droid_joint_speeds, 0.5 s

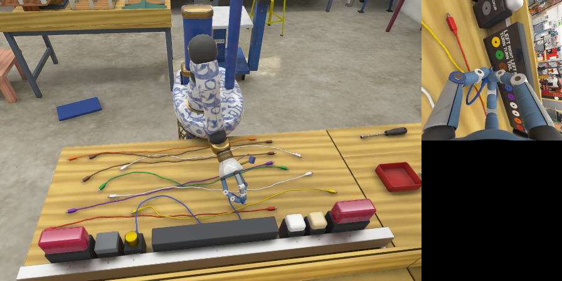R joints 8 40 13 134 -12 -52 50, 582 87 80, 83 26 -49, 51 -72 47, 2, tips 0 -14 146, 0 0 140, -11 7 146. Torso joints 525. Base. Camera 1131 -116 962, -69 10 -72, 13 99 2

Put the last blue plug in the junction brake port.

[-0.09, 0.09, -0.05, -0.07, 0.74, -0.14, 0.01, 1.00, 0.000, 0.000, 0.000, -0.001, -0.001, -0.002, -0.002, 0.000, 0.002, 0.000, 0.000, 0.000, 0.000]
